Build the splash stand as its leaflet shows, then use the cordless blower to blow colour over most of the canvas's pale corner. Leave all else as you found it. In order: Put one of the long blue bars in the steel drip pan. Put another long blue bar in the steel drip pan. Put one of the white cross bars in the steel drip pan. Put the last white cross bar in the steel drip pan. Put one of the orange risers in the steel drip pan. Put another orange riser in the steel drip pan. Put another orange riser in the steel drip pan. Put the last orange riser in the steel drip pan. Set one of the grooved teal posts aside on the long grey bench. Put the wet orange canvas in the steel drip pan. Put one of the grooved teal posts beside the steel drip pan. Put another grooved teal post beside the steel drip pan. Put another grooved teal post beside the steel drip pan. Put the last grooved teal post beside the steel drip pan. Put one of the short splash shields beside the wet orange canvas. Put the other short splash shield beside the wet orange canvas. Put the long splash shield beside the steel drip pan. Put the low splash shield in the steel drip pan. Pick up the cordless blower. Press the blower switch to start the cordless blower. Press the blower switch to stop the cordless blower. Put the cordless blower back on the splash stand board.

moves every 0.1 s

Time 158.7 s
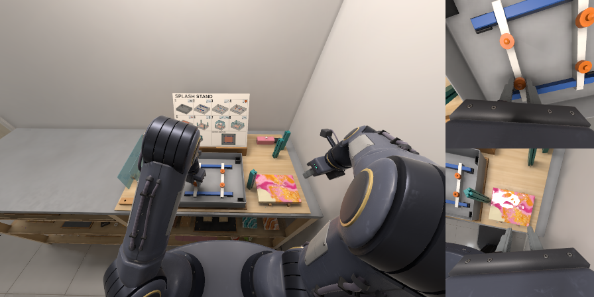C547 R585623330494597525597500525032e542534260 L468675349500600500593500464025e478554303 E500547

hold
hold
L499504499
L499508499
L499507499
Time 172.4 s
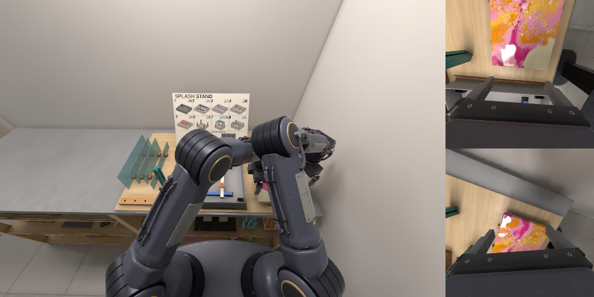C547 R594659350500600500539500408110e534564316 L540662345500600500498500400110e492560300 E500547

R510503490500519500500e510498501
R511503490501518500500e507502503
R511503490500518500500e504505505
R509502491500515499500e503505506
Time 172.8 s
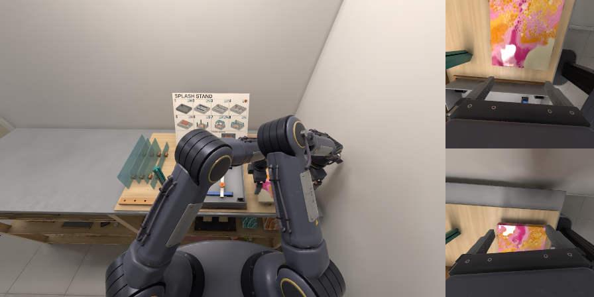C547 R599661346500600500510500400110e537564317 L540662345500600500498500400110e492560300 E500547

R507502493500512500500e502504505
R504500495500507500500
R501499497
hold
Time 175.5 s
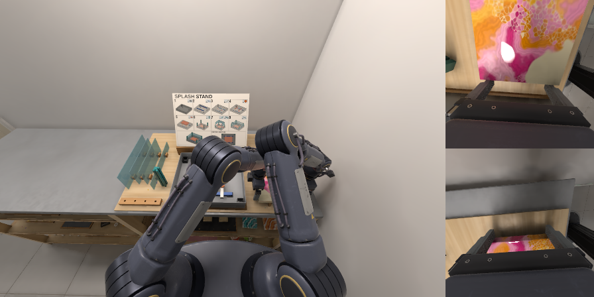C547 R597676343501600500498500400110e537572323 L542677345499600500498500400110e498569304 E500547

R493466499 L504465498
R490465499e488485485 L501464499e484484497
R481469502e480488484 L491467501e478483499
R469476504e474490483 L479474503
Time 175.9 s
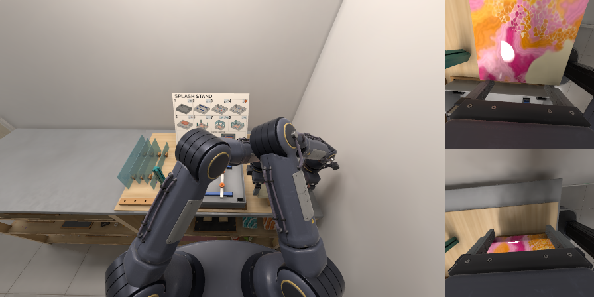C547 R594664344501600500497500400110e532565317 L538664346499600500498500400110e491562302 E500547

R458486505e470494483 L469484503
R451493506e467497483 L462492504
R449498506e467500483 L459497505
R449499507e467502483 L459498505
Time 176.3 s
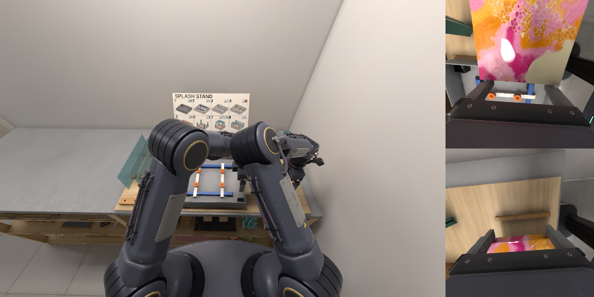C547 R577661347501600499497499400110e520564310 L521661348499600500498500400110e481555302 E500547

R449500506e468503482 L459498505
R449499506e470503482 L459498505
R449499507e472504481 L460498505
R448499508e473505481 L459498506
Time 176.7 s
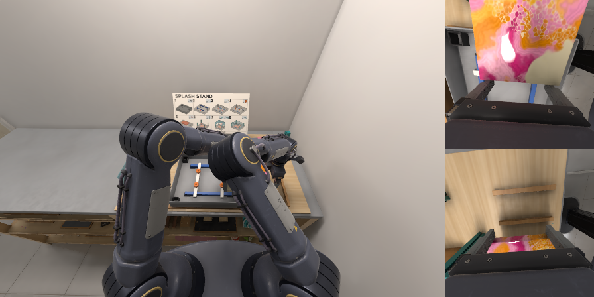C547 R558661350501600499497499400110e508566304 L503661351499600500498500400110e470551303 E500547

R448499508e474506481 L459498506
R449499508e476507482 L460498506
R450499508e478508483 L460498506
R450499508e480508484 L461498507
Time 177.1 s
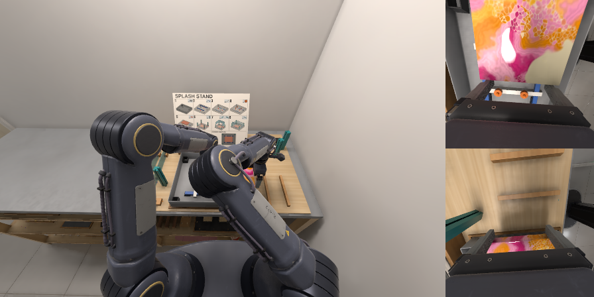C547 R540661353501600499498499400110e498569297 L484661355499600500498500400110e459550303 E500547

R449499509e481509485 L460498507
R449499509e483510486 L460499508
R450500509e484511488 L461499508
R452501509 L463501508
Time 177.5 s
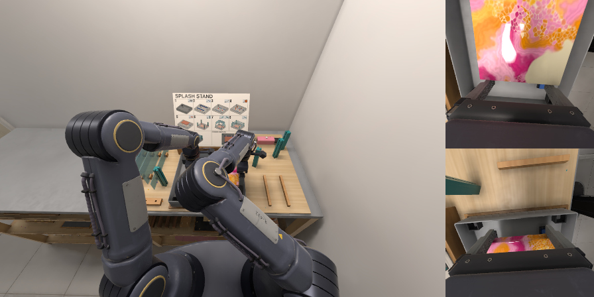C547 R522662357502600499497499400110e491573291 L466661358499600500498500400110e449550303 E500547

R460508507 L471508506
R470516505 L481516503
R482520503 L493520501
R490519501 L501519500
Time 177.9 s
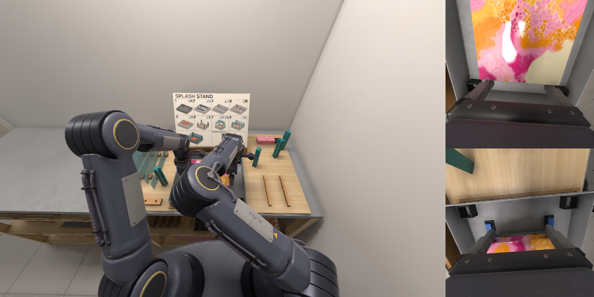C547 R513668359502600499498499400110e488578291 L457669360499600500498500400110e445552307 E500547

R494512500 L505512499
hold
L506499498
hold
R496499500
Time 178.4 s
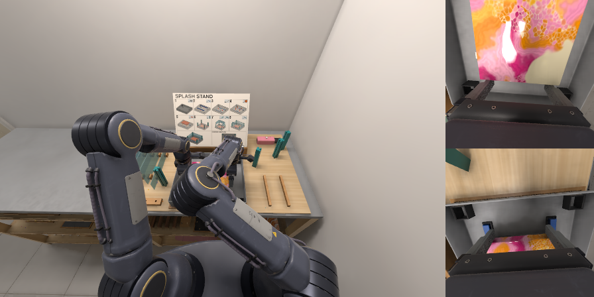C547 R513671359501600499498499400110e488580292 L457671360499600500498500400110e445554309 E500547

hold
hold
R496498500501500501500
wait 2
R496505500 L506505498
R496510500e497508502 L507511499
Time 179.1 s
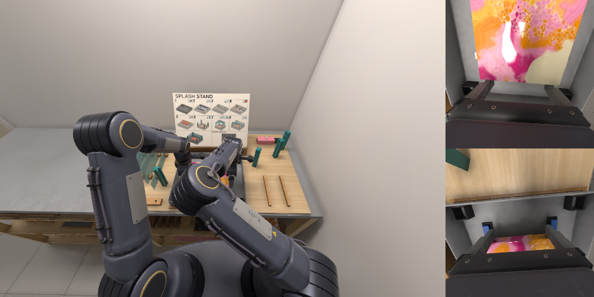C547 R513673359501600499498499400110e488580293 L457672360499600500498500400110e445554309 E500547

R496512500e496509502 L507512499
R496509500 L506509499
R496505499 L506504498500500499500
hold
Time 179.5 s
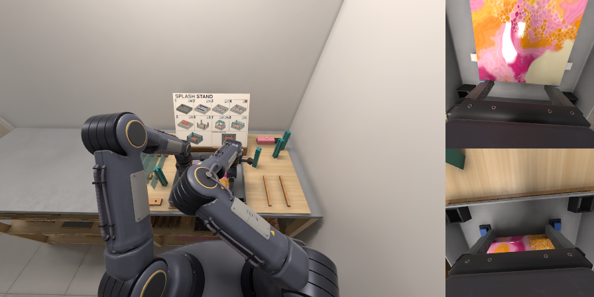C547 R513676359501600500498500400110e487583294 L457676361499600500498500400110e446556312 E500547

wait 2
R498500499 L503501498
R501500499 L500501498
R504500499 L497500498
R507498499 L494497499
